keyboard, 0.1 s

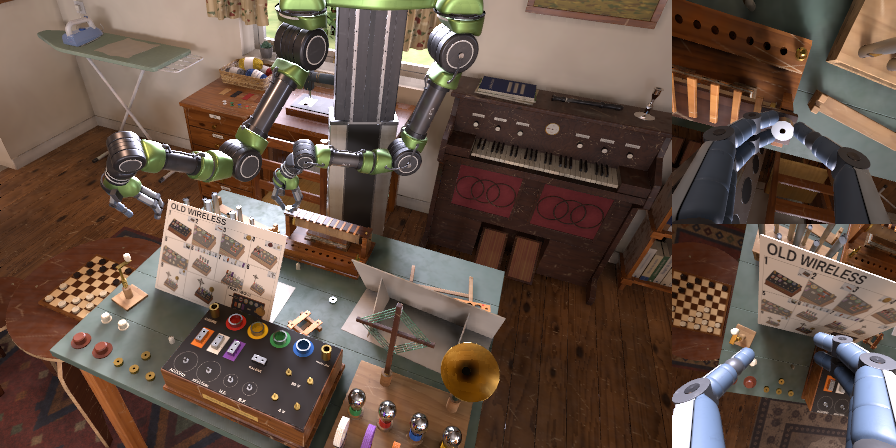R -499 775 962, 15 96 25, 99 -14 -6, 65, tips 0 -42 145, 12 40 146, -12 41 147. L -137 989 1280, 4 100 -1, -98 4 20, 15, tips 0 17 145, 12 -14 147, -12 -16 147. Base. Camera 1133, 2 64 77, 100 -3 0

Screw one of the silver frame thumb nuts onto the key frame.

L> x15 thumb 0 -2 -1
